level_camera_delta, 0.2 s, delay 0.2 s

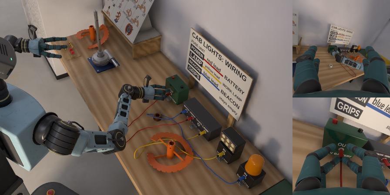R 110 1121 1131, 88 32 36, 46 -34 -82, 24, tips 19 -20 131, 19 20 131, -19 8 127, -19 -9 128. L -363 819 1100, 100 7 3, 5 -31 -95, 112, tips 19 66 131, 19 -66 131, -19 -66 131, -19 66 131. Base. Camera 1180, 1 72 70, 100 -1 0

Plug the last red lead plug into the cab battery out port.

R512501506500500500499t500500500i500500500m500485492r500516492 L501500500500500500500 B500500500
